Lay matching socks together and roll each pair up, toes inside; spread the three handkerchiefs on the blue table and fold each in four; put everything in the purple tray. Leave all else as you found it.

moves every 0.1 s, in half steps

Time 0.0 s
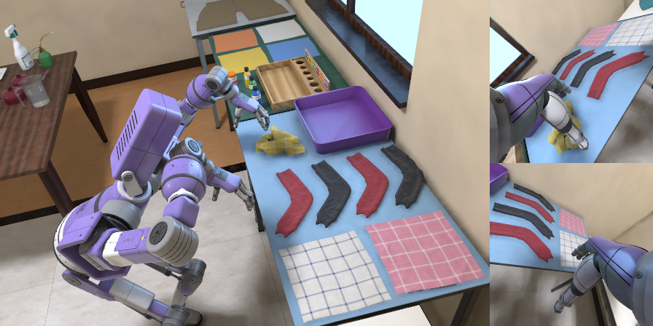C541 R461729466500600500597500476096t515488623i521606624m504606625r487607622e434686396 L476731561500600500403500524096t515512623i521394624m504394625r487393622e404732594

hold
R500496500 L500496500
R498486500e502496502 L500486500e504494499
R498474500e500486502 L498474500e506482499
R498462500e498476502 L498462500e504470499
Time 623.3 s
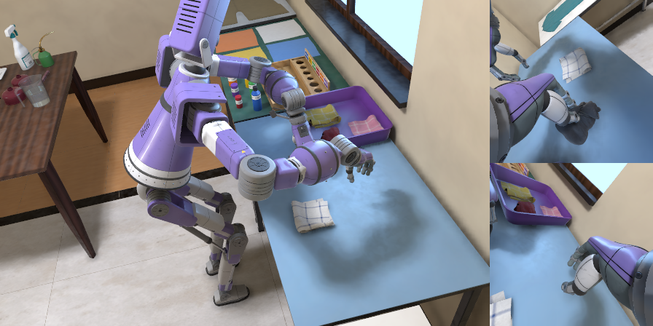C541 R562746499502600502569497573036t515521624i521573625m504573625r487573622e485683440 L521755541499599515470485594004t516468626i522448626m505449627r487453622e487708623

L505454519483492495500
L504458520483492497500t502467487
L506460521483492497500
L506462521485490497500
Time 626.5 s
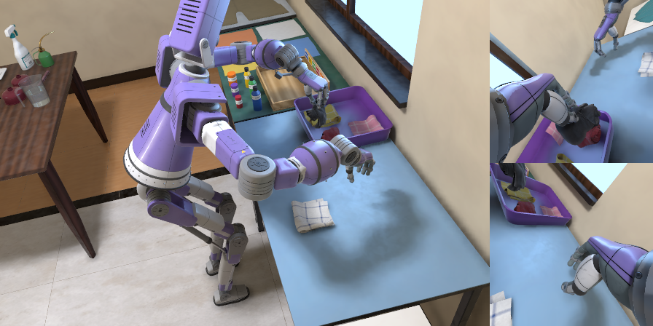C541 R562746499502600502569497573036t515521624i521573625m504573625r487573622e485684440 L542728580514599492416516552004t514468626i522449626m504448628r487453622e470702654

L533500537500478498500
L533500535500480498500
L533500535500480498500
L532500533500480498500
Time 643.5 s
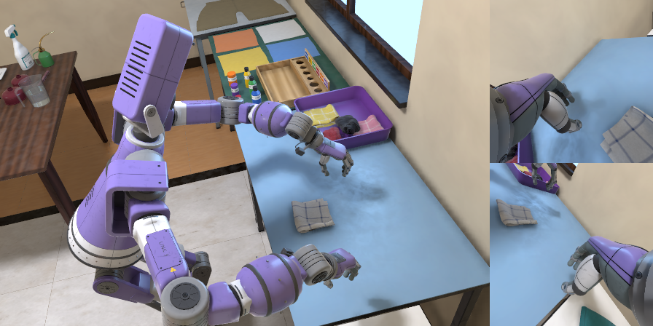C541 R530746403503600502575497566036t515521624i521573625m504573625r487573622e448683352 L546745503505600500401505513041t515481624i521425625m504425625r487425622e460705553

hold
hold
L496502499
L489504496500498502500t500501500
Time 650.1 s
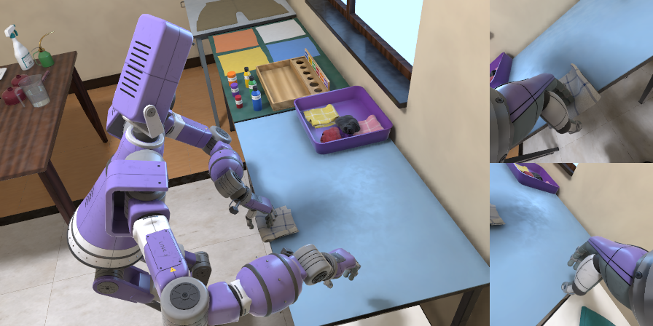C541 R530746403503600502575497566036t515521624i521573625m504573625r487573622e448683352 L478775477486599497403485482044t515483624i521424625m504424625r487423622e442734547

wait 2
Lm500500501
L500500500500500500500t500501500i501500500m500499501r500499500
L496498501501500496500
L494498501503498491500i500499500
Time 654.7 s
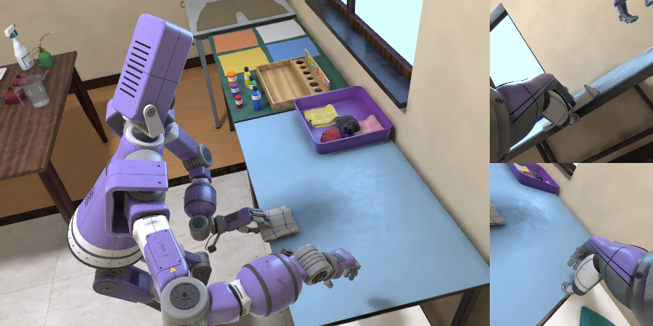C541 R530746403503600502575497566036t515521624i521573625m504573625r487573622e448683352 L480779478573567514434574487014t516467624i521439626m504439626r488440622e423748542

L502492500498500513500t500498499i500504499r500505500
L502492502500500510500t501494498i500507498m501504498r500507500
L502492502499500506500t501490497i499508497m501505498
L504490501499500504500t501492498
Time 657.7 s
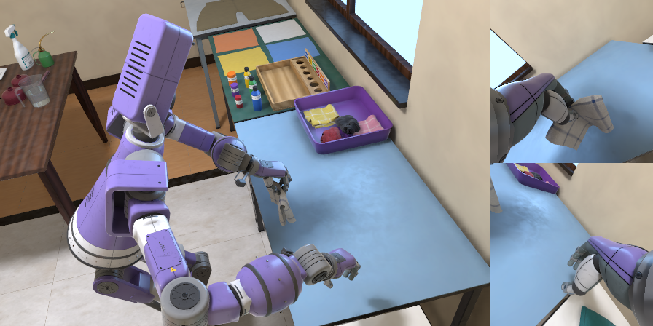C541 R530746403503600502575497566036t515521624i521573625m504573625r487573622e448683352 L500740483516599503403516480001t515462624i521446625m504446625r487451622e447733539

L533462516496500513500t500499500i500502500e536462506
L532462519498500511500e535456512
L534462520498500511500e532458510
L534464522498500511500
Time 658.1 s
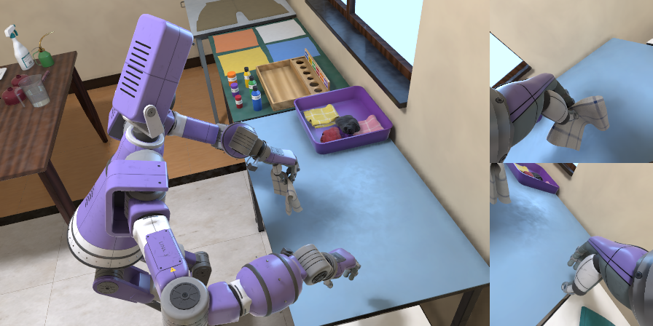C541 R530746403503600502575497566036t515521624i521573625m504573625r487573622e448683352 L505733487508600502402508480001t515463625i521447626m504446625r487452622e454725541

L534464522498500511500
L530468521499500508500e520466509
L523478516499500506500e517466515
L516486511e511472516
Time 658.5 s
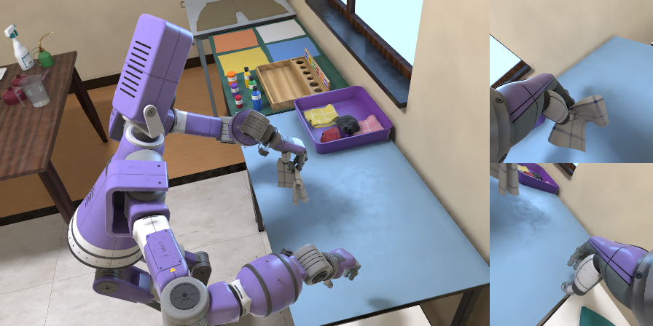C541 R530746403503600502575497566036t515521624i521573625m504573625r487573622e448683352 L512726491501600500402501480001t515463625i521447626m504446625r487452622e458718543

L507494507
L502496502500500500500
L500500500
hold
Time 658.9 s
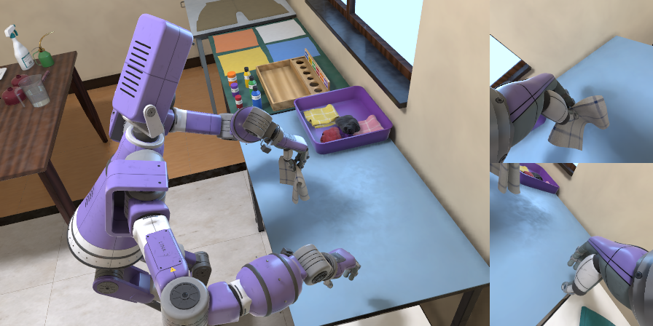C541 R530746403503600502575497566036t515521624i521573625m504573625r487573622e448683352 L513725492500600500402500480001t515463625i521447626m504446625r487452622e459717544

hold
hold
hold
hold
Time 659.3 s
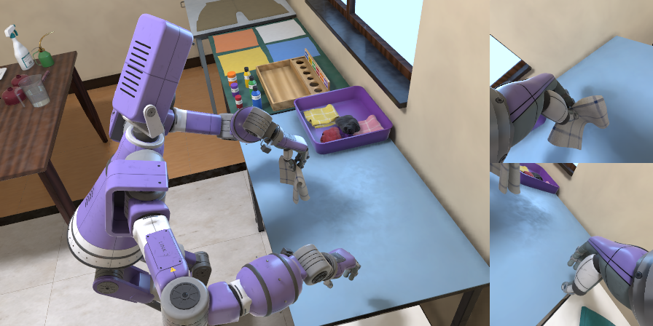C541 R530746403503600502575497566036t515521624i521573625m504573625r487573622e448683352 L513725492500600500402500480001t515463625i521447626m504446625r487452622e459717544

hold
hold
hold
hold
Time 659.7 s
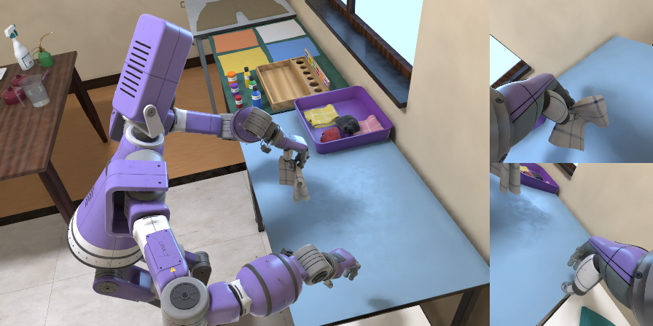C541 R530746403503600502575497566036t515521624i521573625m504573625r487573622e448683352 L513725492500600500402500480001t515463625i521447626m504446625r487452622e459717544

hold
B502502500
B504506500
B507511501
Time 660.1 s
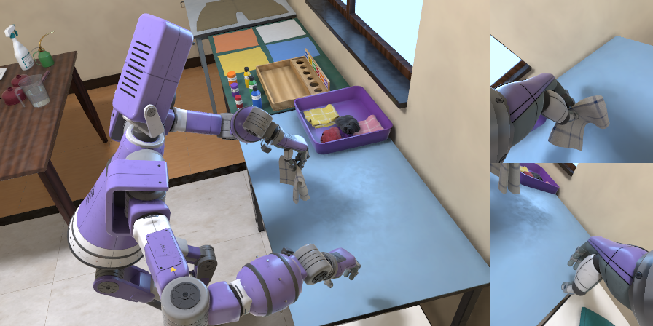C541 R530746403503600502575497566036t515521624i521573625m504573625r487573622e448683353 L513725492500600500402500480001t515463625i521447626m504446625r487452622e460717545

B510516501
B513520501
B515524501
B517528501
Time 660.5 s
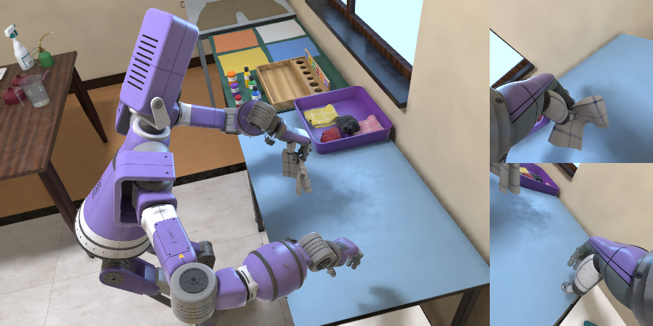C541 R534746413503600502575497566036t515521624i521573625m504573625r487573622e452683362 L517725502500600500402500479001t515463625i521447626m504446625r487452622e463717553

B519530501
B521533501
B523536502
B524538502
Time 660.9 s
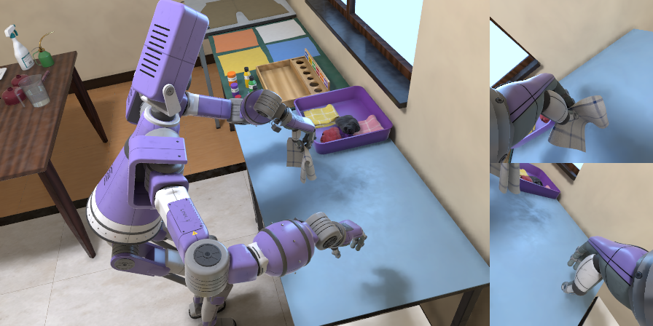C541 R539746426503600502575497566036t515521624i521573625m504573625r487573622e458683377 L521725515500600500402500479001t515463625i521447626m504446625r487452622e468717568

B525539502
B525539501
B526540501
B525540502
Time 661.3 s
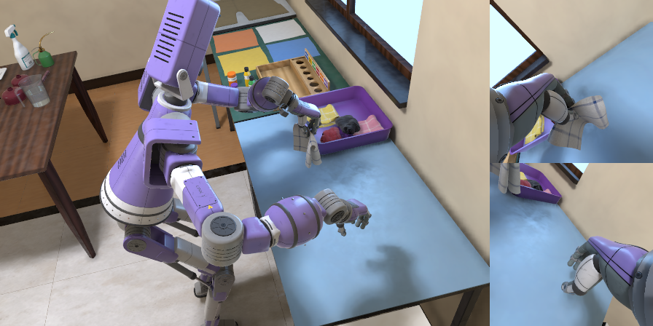C541 R547746447503600502574497567036t515521624i521573625m504573625r487573622e465683395 L529725536500600500402500479001t515463625i521447626m504446625r487452622e475717587

B525540502
B524538502
B523536501
B522533501
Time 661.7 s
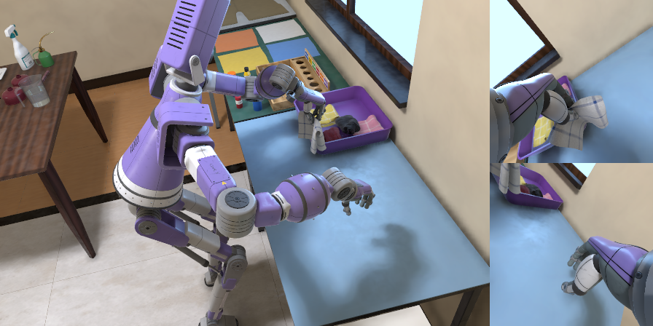C541 R554746465503600502574497567036t515521624i521573625m504573625r487573622e472683413 L536725554500600500402500478001t515463625i521447626m504446625r487452622e481717605

B520531501
B518529502
B516525501
B514521501
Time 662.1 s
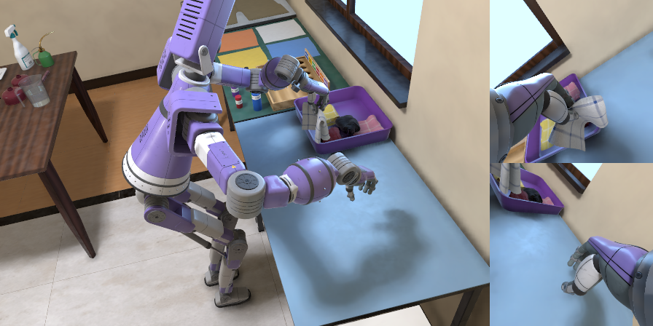C541 R559746479503600502574497567036t515521624i521573625m504573625r487573622e478683427 L540725568500600500403500478001t515463625i521447626m504446625r487452622e485717619

B511517501
B508513501
B505509500
hold
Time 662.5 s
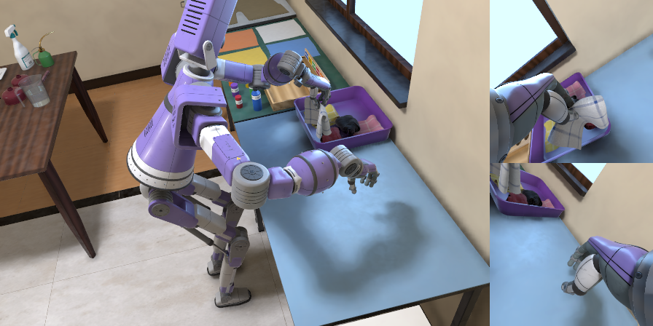C541 R562746486503600502574497567036t515521624i521573625m504573625r487573622e480683433 L543725575500600500403500478001t515463625i521447626m504446625r487452622e488717625

hold
hold
hold
hold
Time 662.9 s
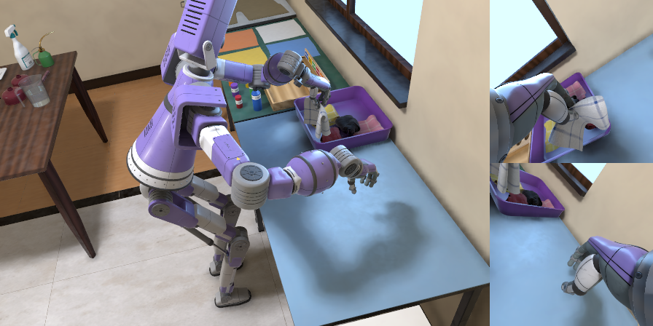C541 R562746486503600502574497567036t515521624i521573625m504573625r487573622e480683433 L543725575500600500403500478001t515463625i521447626m504446625r487452622e488717625

hold
hold
hold
hold
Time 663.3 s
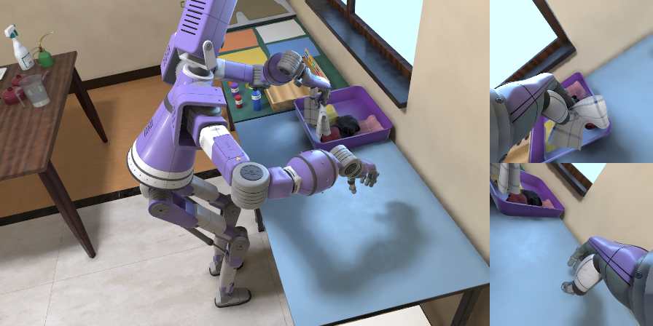C541 R562746486503600502574497567036t515521624i521573625m504573625r487573622e480683433 L543725575500600500403500478001t515463625i521447626m504446625r487452622e488717625

hold
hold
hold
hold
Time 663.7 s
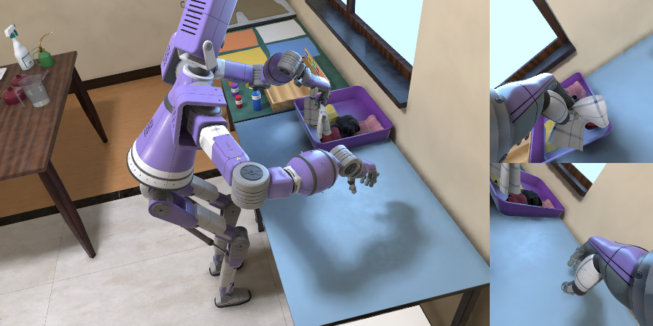C541 R562746486503600502574497567036t515521624i521573625m504573625r487573622e480683433 L543725575500600500403500478001t515463625i521447626m504446625r487452622e488717625

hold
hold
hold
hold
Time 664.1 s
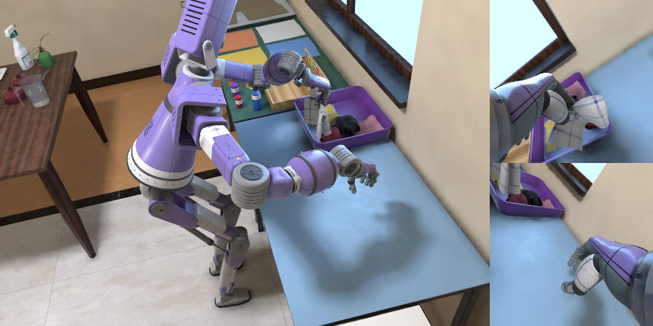C541 R562746486503600502574497567036t515521624i521573625m504573625r487573622e480683433 L543725575500600500403500478001t515463625i521447626m504446625r487452622e488717625

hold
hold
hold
L499500508
L501500516e496490521
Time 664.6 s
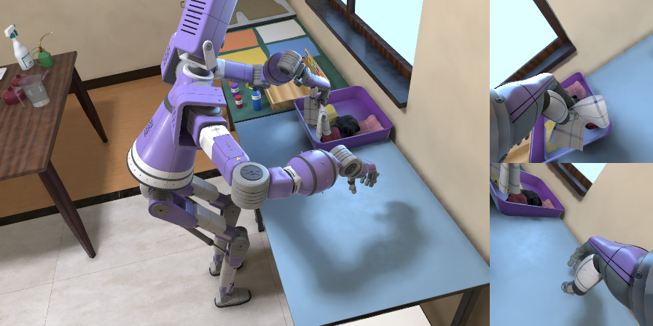C541 R562746486503600502574497567036t515521624i521573625m504573625r487573622e480683433 L543725576500600500403500478001t515463625i521447626m504446625r487452622e487717626

L501500530500500502500e493480540
L503500542e489472553
L503500550498502502500e485474555
L505500552499502504500e482482548
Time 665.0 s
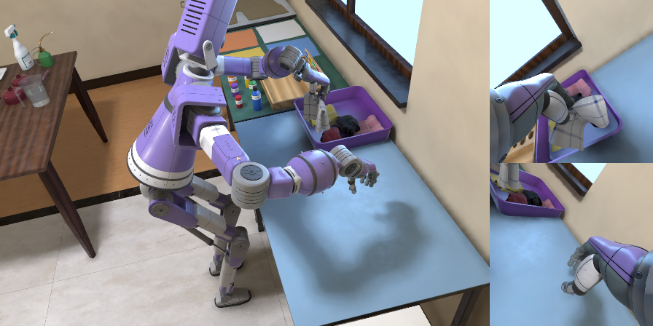C541 R562746486503600502574497567036t515521624i521573625m504573625r487573622e480683433 L543725585499600500402499478001t515463625i521447626m504446625r487452622e485712635

L506500554499500504500e481490540
L509500551498500502500
L509502551498500502500
L509500551498500502500
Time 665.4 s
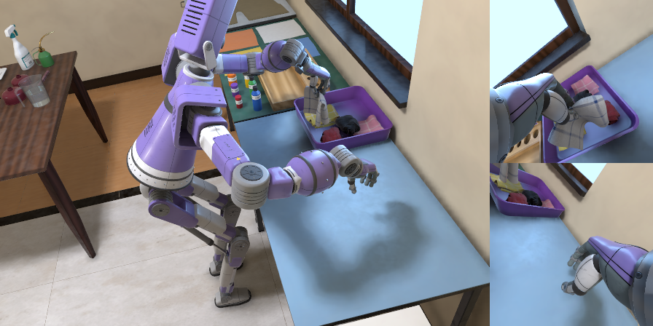C541 R562746486503600502574497567036t515521624i521573625m504573625r487573622e480684433 L545725595496600499402496478001t515463625i521447626m504446625r487452622e481711643

L509500549501500504500
L511500549501502504500
L513502549
L513502549498500502500
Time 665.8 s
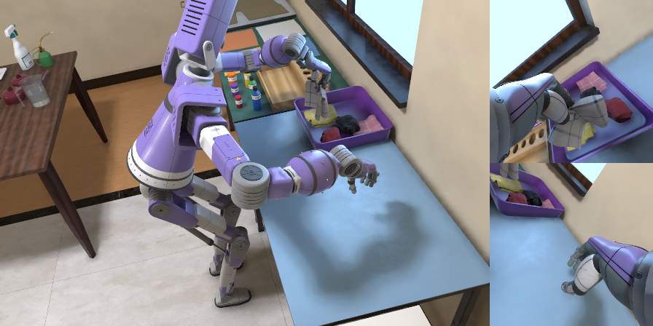C541 R562746486503600502574497567036t515521624i521573625m504573625r487573622e480684433 L547726605494600499402494479001t515463625i521447626m504446625r487452622e477709648

L513502549499500504500
L515504550499500504500
L517508550499500504500
L519512549499500506500
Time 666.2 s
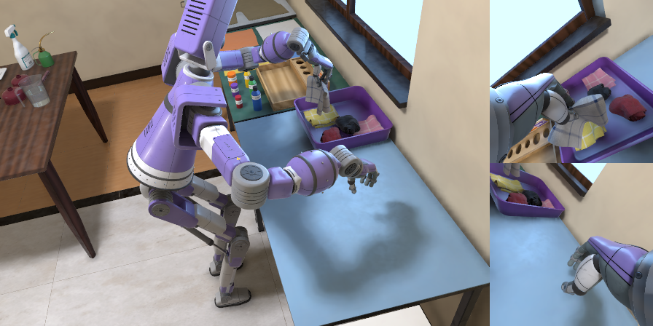C541 R562746486503600502574497567036t515521624i521573625m504573625r487573622e480684433 L550727616490600498403490479001t515463625i521447626m504446625r487452622e475708651

L521516549499500506500
L523518547499500506500
L522520543
L521520537499500504500
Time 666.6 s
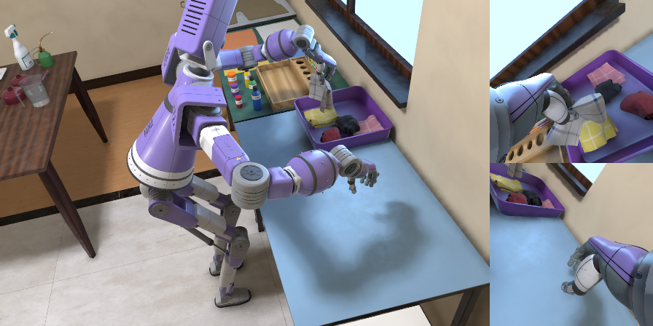C541 R562746486503600502574497567036t515521624i521573625m504573625r487573622e480684433 L554731625486599497403486480001t515463625i521447626m504446625r487452622e474707652

L522526531499500506500
L523532526499500506500
L524540520499500506500
L526544518499500506500
